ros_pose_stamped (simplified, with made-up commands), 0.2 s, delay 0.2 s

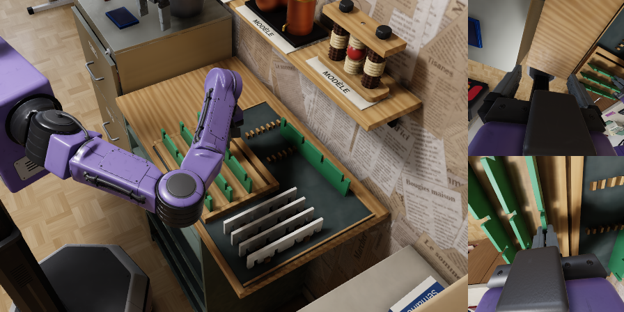R 462 -324 91, 1 4 -100, 97 -23 0, 7. L 537 41 284, 0 0 -100, 0 -100 0, 94. Base. Camera -134 -987 1019, 47 49 -74, 72 -69 0
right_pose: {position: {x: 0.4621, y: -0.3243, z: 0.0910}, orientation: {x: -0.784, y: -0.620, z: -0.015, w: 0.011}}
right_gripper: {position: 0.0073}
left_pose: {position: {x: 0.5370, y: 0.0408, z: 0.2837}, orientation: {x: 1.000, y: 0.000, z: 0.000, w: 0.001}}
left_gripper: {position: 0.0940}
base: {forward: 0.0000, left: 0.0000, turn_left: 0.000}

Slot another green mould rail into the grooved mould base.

right_pose: {position: {x: 0.4626, y: -0.3215, z: 0.0814}, orientation: {x: -0.785, y: -0.620, z: 0.002, w: -0.003}}
right_gripper: {position: 0.0000}
left_pose: {position: {x: 0.5367, y: 0.0402, z: 0.2838}, orientation: {x: 1.000, y: 0.000, z: 0.000, w: 0.001}}
base: {forward: -0.0002, left: 0.0000, turn_left: 0.000}
